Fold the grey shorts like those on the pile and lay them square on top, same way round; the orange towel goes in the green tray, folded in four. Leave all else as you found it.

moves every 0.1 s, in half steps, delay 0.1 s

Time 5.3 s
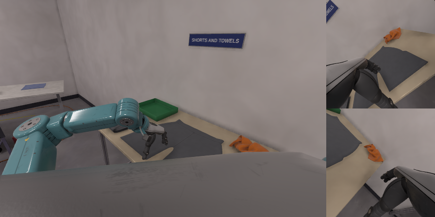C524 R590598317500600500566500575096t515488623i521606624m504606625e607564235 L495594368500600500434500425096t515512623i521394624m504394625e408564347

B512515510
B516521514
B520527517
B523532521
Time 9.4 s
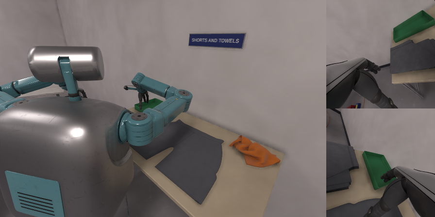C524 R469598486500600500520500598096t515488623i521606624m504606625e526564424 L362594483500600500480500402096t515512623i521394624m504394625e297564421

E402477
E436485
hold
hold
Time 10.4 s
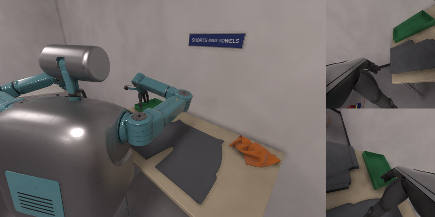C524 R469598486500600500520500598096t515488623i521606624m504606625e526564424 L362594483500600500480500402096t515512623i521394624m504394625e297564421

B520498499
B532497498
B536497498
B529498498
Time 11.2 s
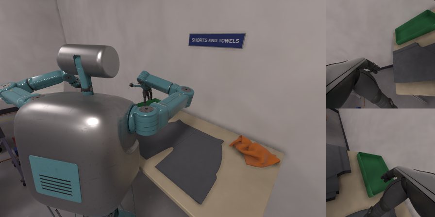C524 R474598501500600500520500598096t515488623i521606624m504606625e530564438 L367594498500600500480500402096t515512623i521394624m504394625e302564437

hold
hold
hold
hold
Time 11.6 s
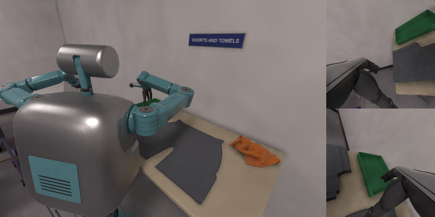C524 R474598500500600500520500598096t515488623i521606624m504606625e530564438 L367594498500600500480500402096t515512623i521394624m504394625e302564436

hold
R509506501500496500500t500501500i500499500m500499500 L512504492500510500500t500499500i500501500m500501500
R520512502500492500500t500502501i500498501m500498500 L526506484500518500500i500501500m500501500
R524514503500490500500t500505501i500497501 L533510479500522500500t500495501i500503501m500502500
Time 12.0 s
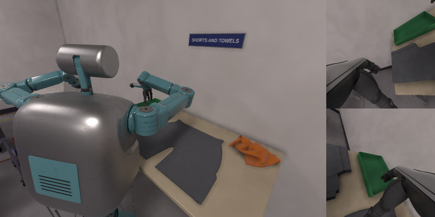C524 R476599501500600500518500598096t515489623i521605624m504606625e531565437 L369595497500600500475500403096t515511623i521395624m504394625e302564436

R525514505500490500500t500502501m500497500 L536512481500524500500t500499501i500501501m500502500
R526516504500488500500m500498500 L536512481500528500500m500502500
R528518504500488500500t500501500i500498500m500497500 L539512477500528500500t500500501i500502500m500502500
R528518504500488500500t500501500i500499500 L540512475500528500500m500502500
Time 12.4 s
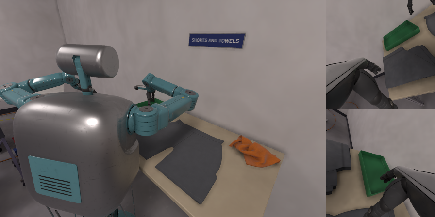C524 R481602502500600500510500599096t515491624i521602625m504603625e535567434 L377597493500600500457500410096t515510624i521398625m504396625e303564437

R531518505500488500500t500502500i500498500m500497500 L541514477500530500500t500497501m500503500
R531518505500486500500t500505501i500498501 L541516477499532498500t500495501m500501500
R533520506500486500500t500503500i500497500m500497500 L542518474499532498500t500491502i500499500m500502501
R533522506500486500500t500504501i500498500m500499500 L542520474500534500500t500498500i500498499m500502500
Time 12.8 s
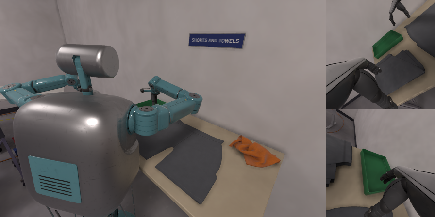C524 R488606503500600500500500600090t515495625i521600626m504600625e540570429 L386600488500600500438501422090t515506625i521402627m504399625e304565440

R535522506501486502500t500507501i500495500m500498500 L545520476498534501500t500496501m500503500
R535522506501486502500t500501500i500499499m500497500 L545520476498536501500t500502499i500496499m500501500
R537522505500486500500t500504500i500498500m500498500 L544522474500536500500t500500499i500497498m500503500
R537522505500484500500t500498499m500498500 L544522474499536498500t500500499e520502523
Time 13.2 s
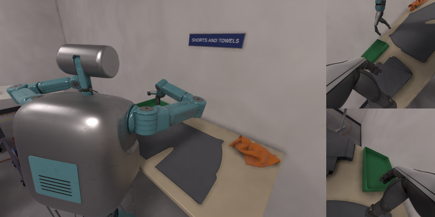C524 R495611504500600500489500599082t515499625i521596626m504597625e544573425 L395605482499600500420500441086t515503625i521402627m504401625e307567445

R537524505500484500500t500502500i500497500m500498500 L546524473499536498500t500498499i500501499m500504500
R537522505500484500500t500511501i500491501m500495500 L547524475500538500500i500504500
R538524507500484500500t500503500i500497500 L545526476500538500500t500495501i500504501
R538524507502484499500t500504500i500498500m500498500 L543526476500536500500t500498500i500502500m500502500
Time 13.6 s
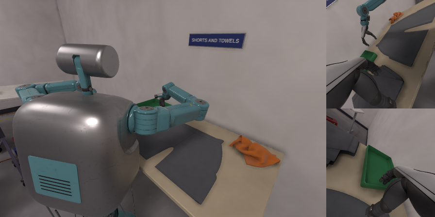C524 R504616505500600500477500597073t515505625i521590626m504594625e547575421 L405610477500600500406500465082t516501624i521403625m504405626e312568451

R537522505502486499500t500509500i500495500m500496500 L543526476500536500500t500497500i500504500m500504500
R537522505500486500500t500499499i500499499m500497500 L543526476499538498500i500503500
R538522507500484500500t500504500i500497500m500496500 L543528476499538498500t499498500i500504500m500504500
R538524507500484500500t500496499i500501499 L541528477500536500500t500497500i500501500m500501500
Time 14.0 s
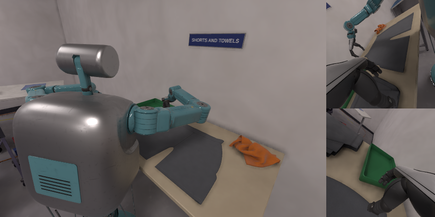C524 R512621507500600500466500594065t515509625i521587626m504590625e548577418 L415616472500600500400500493075t516498624i521407626m504408626e319572457

R535524506500484500500t500502500i500498500 L541526477500536500500t500491500i500504500m500502499
R535522506500484500500t500509499i500493500m500496500e500502500 L539526477500536500500t500498500m500502500
R535522506500486500500t500502500i500497500m500496500 L538526480500534500500t500495500m500503500e544512526
R533520506500486500500t500504500i500496500m500497500 L536528481500532500500t500488500i500508500m500506500
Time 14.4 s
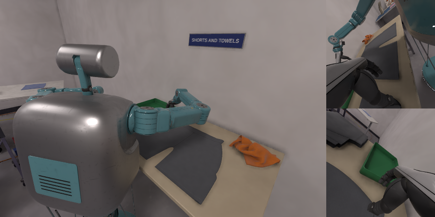C524 R520626508500600500455500589058t515512625i521584625m504587625e548579418 L424622467500600500402500520066t515492625i521411626m504411625e329576464

R531520505500486500500t500498500i501500500m500497500 L534528481500532500500t500498500i500503500m500504500
R531520505500486500500i500499500 L532528482500532500500i500503500m500503500
R531518505500488500500t500499500i500499500m500497500 L531528484500530500500t500499500i500501500m500502500
R530518503500488500500t500503500i500498500m500499500 L529526485499530498500t500501500m500502500
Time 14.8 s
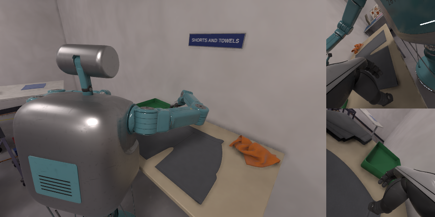C524 R526630510500600500446500584056t515512624i521582625m504583625e547581420 L431628463500600500410500543058t515489625i521416626m504415625e339580468

R528518504499488498500t500507500i500495500m500499500 L527526485500528500500t500497500m500501500
R526516504499490498500t500502500i500499500m500499500 L526526488500526500500t500490499i500507500m500504500
R525516505500490500500t500506500i500496500m500496500 L524526489500524500500t500498500i500504500
R525516505500490500500t500499500i500499500m500499500 L522524489500524500500t500499500i500501500m500501500
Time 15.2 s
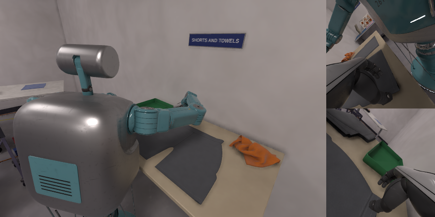C524 R532634510500600500439500579050t515516625i521579625m504582625e544582422 L437634460500600500420500561049t515483624i521420626m504418625e348584471

R520512504500492500500t500498500i499500500m500498500 L520520490500520500500t500504500i501500500m500502500
R513508502500494500500i500501500 L511514495500512500500
R504502501
L500500500
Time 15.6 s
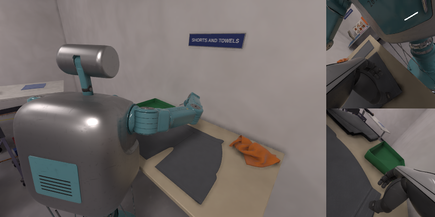C524 R536637511499600500435500576050t515515625i521579625m504580625e541583426 L440637458500600500429500570050t515485624i521421626m504420625e355587472

hold
E498500
E482506
E454516
E428525
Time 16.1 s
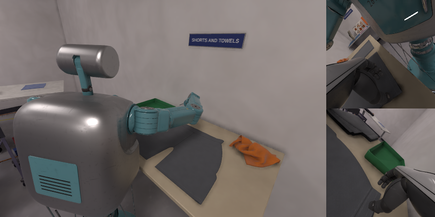C524 R536636511500600500435500576050t515514625i521579625m504579625e541583426 L440637458500600500428500570050t515486624i522421626m504421625e355587472

E418528
E431524
hold
hold
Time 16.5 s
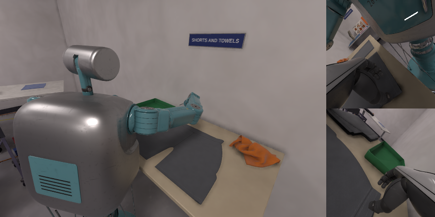C524 R536636511500600500435500576050t515514625i521579625m504579625e541583426 L440637458500600500428500570050t515486624i522421626m504421625e355587472

hold
hold
hold
hold
hold
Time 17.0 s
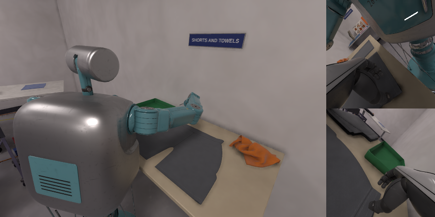C524 R536636511500600500435500576050t515514625i521579625m504579625e541583426 L440637458500600500428500570050t515486624i522421626m504421625e355587472

R498508501502498499500t500501500m500499500 L500508497500502500500t500499500
R495518504502496499500m499500500 L500516497
R494524505500494500500t500505500i500497500m500499500 L500522497502504499500t500495500i499503499m500501500e503504500
R492524506500494500500t500502500i500498500m500498500 L500524497502504499500t500498500i500502500m500502500
R494524505500494500500t500504500i500497500 L500522497500504500500t500497500i500503500
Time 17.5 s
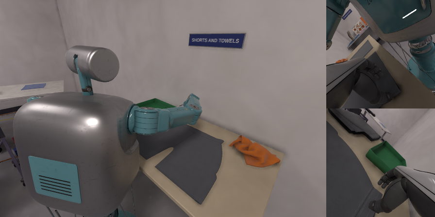C524 R535639512500600500433500574049t515515625i521578625m504579625e539585427 L440640458500600500430500571048t515485624i521421626m504421625e355588472

R495520504500494500500t500499500i500501500m500499500 L500518497t500501500i500501500
R498512501i500501500 L500512497i500500499
Ri500501500 Li500499500
hold
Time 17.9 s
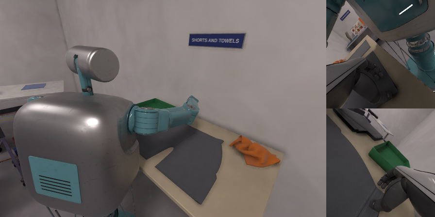C524 R534644513500600500430500571045t515517625i521577625m504577625e536586430 L440644457500600500431500572045t515483624i521424625m504423625e356590471

hold
hold
R501502502 L500504500
R501504502 L500508500
L500508500
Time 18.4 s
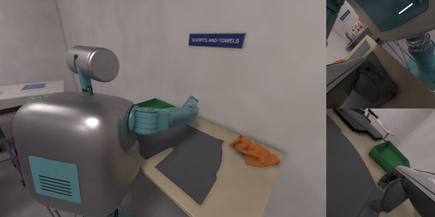C524 R534644513500600500430500571046t515516625i521577625m504577625e536586430 L440645457500600500431500572046t515484624i521422626m504423625e356590471

R500502500 L500506500
R499502498 L500506500
R499504498 L500508500
R500504500 L500510500
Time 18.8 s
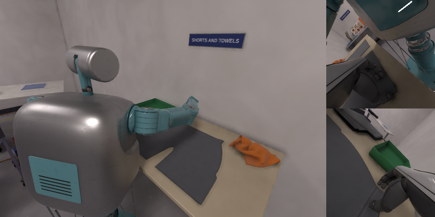C524 R534644513500600500430500571046t515516625i521577625m504577625e536586430 L440646457500600500431500572046t515484624i521423626m504423625e356591471

L498510501
R501504502
L498508501
R500504500 Lm499499501
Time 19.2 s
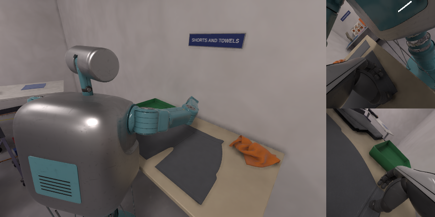C524 R534645513500600500430500571046t515516625i521577625m504577625e536587430 L441646457501600499431501572045t515484624i521423625m505423625e356591471

hold
hold
Li499499500
Lm499498500
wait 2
R501504502 Lm500498501
R500506503
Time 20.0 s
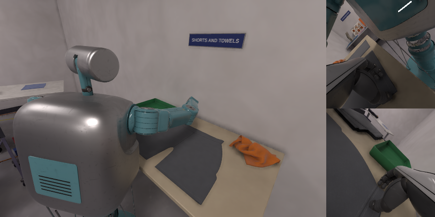C524 R534645512500600500430500571046t515516625i521577625m504577625e536587430 L441646457501600499431501572046t515484624i520423625m504423625e356591471

R498506501 Li501500500
hold
R500506500t500501500
Li500500501
R500508500
hold
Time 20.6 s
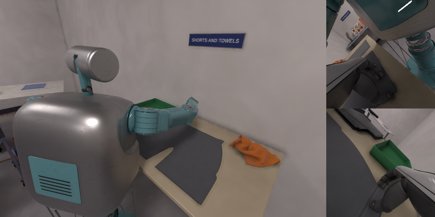C524 R534646513500600500430500572047t515516625i521577625m504577625e535587430 L441646457501600500431501572046t515484624i521423625m504423625e356591471

Lm500499501
R500508500500500500500t500502500
hold
hold
Rt500502499 Li501499500
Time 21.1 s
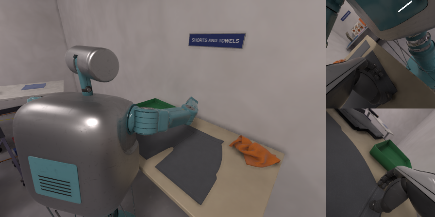C524 R534646513501600500430500572047t515516624i521577625m504577625e535587430 L441646457501600500431501572046t515484624i521423626m504423626e356591471

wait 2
Rt500501500i500499500 Lt500498500i500502500m500501500
Rt500509499i500494499m500497499 Lt500492499i500506499m500503499
Rt501517498i500489498m500494499 Lt501486498i499510498m500505499
Rt502522496i499487497m500493498 Lt501485497i499511498m500506499
R500504500t502525494i499485497m500491498 Lt501482496i499514498m500507499
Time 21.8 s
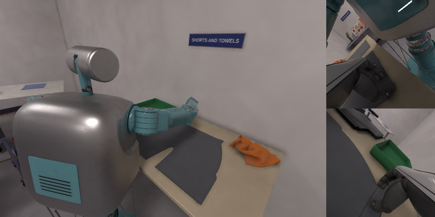C524 R534646513501600500430500572038t515520623i521572625m504575625e535587430 L441646457501600500431501572036t515477624i521427625m504425625e356591471

R500504500t501517496m500492499 Lt501488497m500506499
Rt500505500i500495500m500495500 Lt500496500i500506500m500504500
R501504502t499497502i500500501m500497501 Lt499503502i501502501m500502501
Rt499494503i500501501 L497508500t499505502i501500500
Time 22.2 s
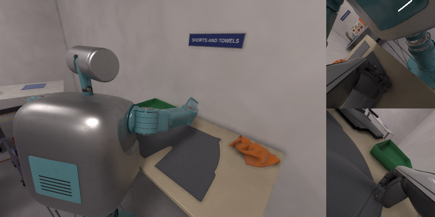C524 R534647512500600500430500571008t517540620i520560623m504566623e535588430 L441646457501600500431501572012t517462621i520438624m504433623e356591471

R500504500t499494503m500499501 Lt499505502i501500501m500501501
R500506500t499493503i501501501 Lm500501501
Rt499494502 Lt500504501i500499501
Rt499494502i500501501 Li500498501m500499501
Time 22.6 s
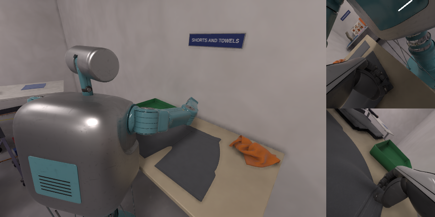C524 R534647513500600501430500572011t517537622i521562624m504565625e535587430 L441646457501600500431501572016t515468623i521438624m504435624e356591471

Rt499491502i500503501m500502501 Lt500504501i500495501m500497501
Rt499488502i500506501m500504501 Lt500506501i500493501m500496501
R502506499t499488502i500506500m500505500 Lt500506501i500492501m500495501
Rt499488502 Lt500506501i500492501m500495501
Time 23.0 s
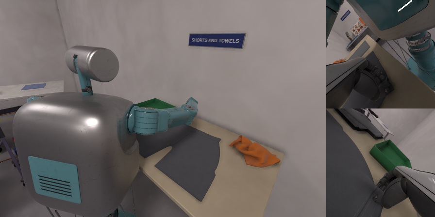C524 R534646513500600501430500572020t516532623i521567625m504567625e535587431 L441646457501600500431501572022t515472624i521436624m504434625e356591471

Rt499489502i500502500m500502500 Li501492501m500495501
Rt499490501 L498508501t500504500i501493501
R503508497t500491501 Li501494501m500496501
Rt500501500i500499500 Lt500497499i500499500m500499500
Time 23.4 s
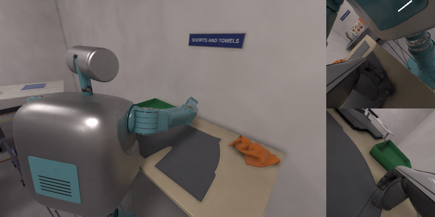C524 R534646513500600501430500572030t515524624i521570625m504570625e535587431 L440646457501600500431501572031t515477624i521431625m504430625e356591471

R503506497t501509499i500495499m500497499 L499508498t500490499i500503500m500502500
Rt501517497i500491498m500495499 Lt501482497i499508499m500505499
Rt502521495i500488497m500493498 Lt502477493i499513497m500507498
R500506500t502522493i499487496m500492498 Lt503477491i499516495m500508497
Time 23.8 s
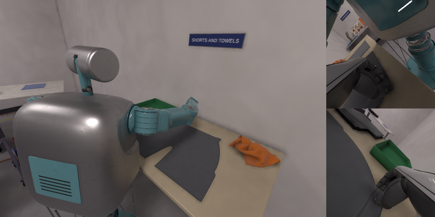C524 R534646513500600500430500572017t515534623i521564624m504567625e535587430 L441646457501600500431501572016t516465623i521435624m504433624e356591471

Rt502514495 L498508501t502486495i500511497m500506499
Rt501507498i499494498 Lt501494498i500507498m500503500
R501504502t500502500i500496499m500499500 Lt500496500i500506499
Rt500499501i500498500m500500501 L497508500t500498500i500504499m500502500
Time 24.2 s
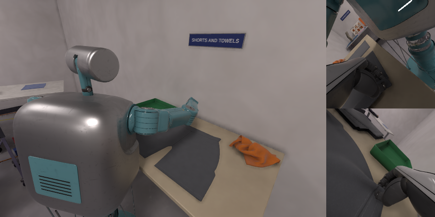C524 R534647512500600500430500572003t516543621i520560623m504561623e535588430 L441646457501600500431501572004t516457620i521439623m504438624e356591471

R500504500t500496502i500499501 Lt500501501i500502500m500501500
R500506500t500498501i500497500 L497510500i500502500
Rm500499500
Rt500504499i500494498m500497499 Lt501494498i500505499m500503500
Rt501508497i500491497m500495498 Lt502487495i500510497m500505499
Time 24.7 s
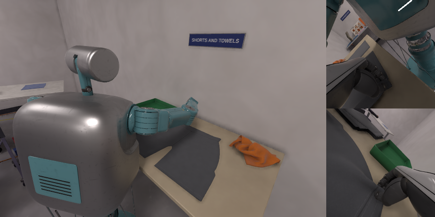C524 R534647513500600501430500572005t516541621i521560625m504562624e535588430 L441646457501600500431501572005t516460622i520440624m504438624e356591471

Rt501516494i499486495m500493498 Lt502481492i500513495m500507498
Rt502519492i499484494m500493497 Lt503480491i500514494m500507497
Rm501493498 L497508500i499514495
Rt502519491i500483493m501493497 L497508500m500507498
Rt502520491 Lt503480491
R501506502m500492497 Li500515495m501507498
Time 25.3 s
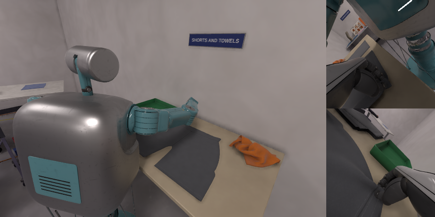C524 R534647513500600501430500572001t516543621i521560625m504559624e535588430 L441646457501600500431501572001t515458622i520442624m504441623e356591471

R500504500 Lt504479490i500515494m501507497
Ri498482493 L498510501m501508497
Rt501520490 Lt503478490i499515494
hold
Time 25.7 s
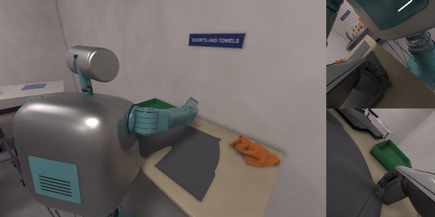C524 R534646513500600501430500572001t517543622i523560625m504558624e535588430 L441646457501600500431501572001t515458622i521443624m505442624e356591471

Rt501521490m500492497
L497506500i499516494m500508497
R502502499i497482493 L497500500i499516493
R502498499i497481493 L499492498t503477489
R502494499i498481492 L500484497i499517493m500508496
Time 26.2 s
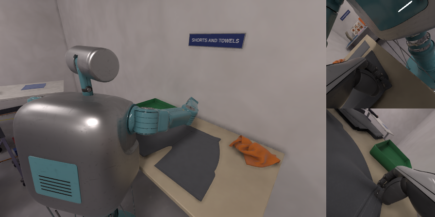C524 R534646513500600500430500572000t517543622i521559625m503557624e535588430 L440646457500600500431500572000t515458622i520443624m504442624e356591471

R503492500t502522490m501493497 L502478499
R503490500i499481492 L503474497i500517493
R502490499m501493497 L503472495
R503488497t501523489i498481492 L505470493m501508497
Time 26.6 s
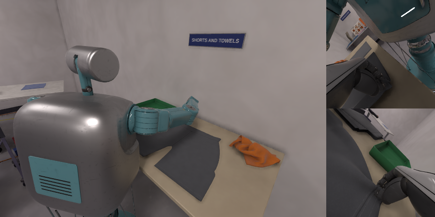C524 R535645512500600500430500571000t517543622i522559625m504556624e536587430 L441641457500600500431500572000t515458622i520442625m504443624e356589472

R503486497 L506468495
R502486499i498480492 L508464494
R502486499m501493497 L509460489
R503484497 L512456487t503476489
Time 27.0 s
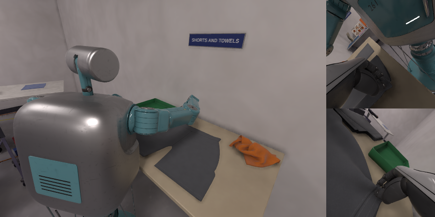C524 R535642512500600500430500572000t517543622i523559626m504555624e537586429 L442633455500600500431500572000t516458622i521443625m505443625e357586473

R503484497t502523489 L514454486e515470508
R503484497i498480491m500493497 L517452483
R503484497 L519452482m500509496
R502484496t502524488 L520452480i499518492
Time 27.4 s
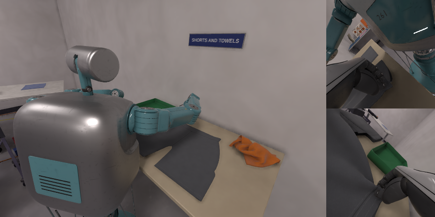C524 R536638511500600500430500572000t517543623i521559626m504555624e539585428 L446623452500600500431500572000t516457623i521442625m505443625e360580474

R502484496 L520454480
R505484496i500479491 L520458478t503476488
R505486496 L522462479
R503486497 L523464478
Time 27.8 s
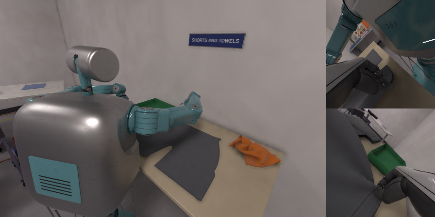C524 R537635511500600500430500572000t517543623i522558626m504555624e540583427 L450613447500600500431500572000t515457623i524443625m504443625e365575475

R505488496 L523464478
R505488496 L522468476500502500500
R505490496 L522470476
R505490496 L523472478e530472498
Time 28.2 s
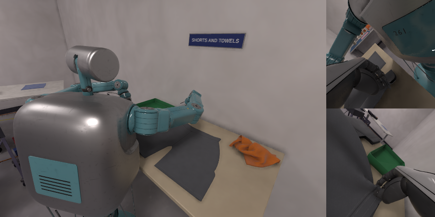C524 R537632510500600500430500572000t518543623i525558626m504554624e542582426 L455606442500600500432500573000t515456622i524444624m504443625e372571476

R505490493498498501500 L523474478e527472498
R503492495 L522476479500500500500e529480497
R505494496 L520478480
R503492497 L520480480
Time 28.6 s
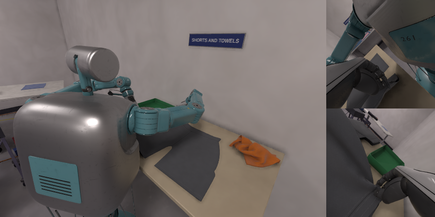C524 R538630509500600500430500571000t518543623i525558626m504554624e542581425 L460601438500600500432499573000t515456622i524444624m504443625e378566475

R503494497 L516486484
hold
hold
L500500500
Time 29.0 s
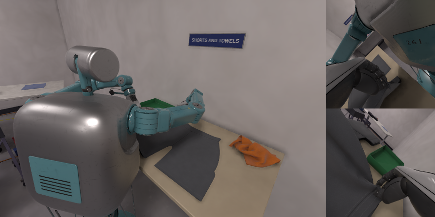C524 R539629508500600500430500571000t518543623i525558626m504554624e543581425 L463598435500600500432500573000t515456622i524444624m504443625e382564475

hold
B498498500
B494491501
B488481502
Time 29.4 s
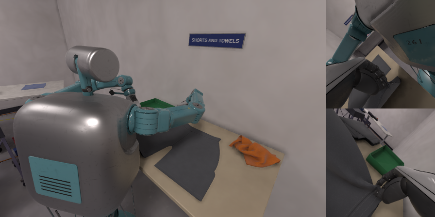C524 R539629508500600500430500571000t518543623i525558626m504554624e543581424 L463598435500600500432500573000t515456622i524444624m504443625e382564474

L503500497501500502500 B482472503
B477463504
L500498497 B472457505
R502500499 B469452506
